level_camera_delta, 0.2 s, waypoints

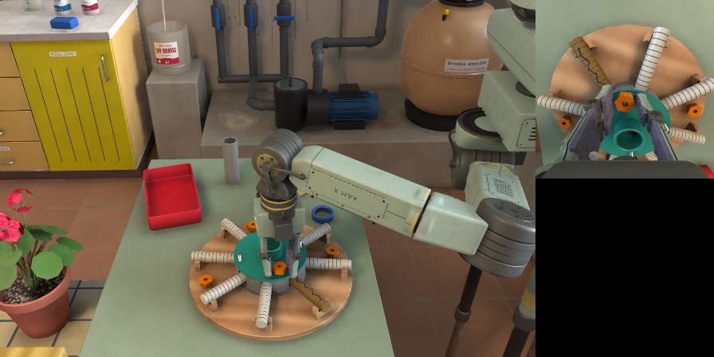R 6 684 712, 0 100 0, -98 0 -18, 34. Base. Camera 775, -1 56 83, 100 2 0

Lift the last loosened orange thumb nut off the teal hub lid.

R500500500500558500500 B500500500
